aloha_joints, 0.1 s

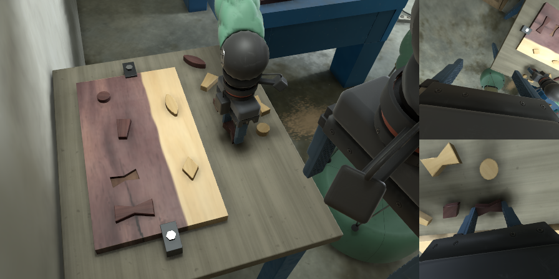R joints 110 35 -116 110 -79 72 74, 726 -96 25, 0 0 -100, 9 100 0, 53. L joints 117 42 -96 84 -71 104 -136, 840 266 355, 0 0 -100, 0 -100 0, 110. Torso joints 517. Camera 1041 330 653, -32 -53 -79, -89 46 5
[2.041, 0.725, -1.670, 1.467, -1.247, 1.813, -2.377, 1.00, 1.922, 0.615, -2.024, 1.914, -1.387, 1.251, 1.292, 0.48, 0.517]

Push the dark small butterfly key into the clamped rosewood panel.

[2.041, 0.725, -1.670, 1.468, -1.247, 1.813, -2.376, 1.00, 1.955, 0.615, -2.025, 1.916, -1.355, 1.262, 1.345, 0.38, 0.518]
